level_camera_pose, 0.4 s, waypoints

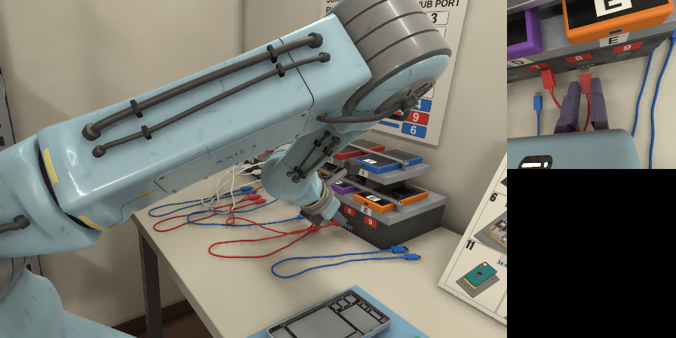R 188 350 675, 62 67 40, 54 0 -84, 15. Base. Camera 1213, 1 34 94, 100 -3 0
R547587419562567540554500416015 B500500500

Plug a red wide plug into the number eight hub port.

R548587419562567540554500416008
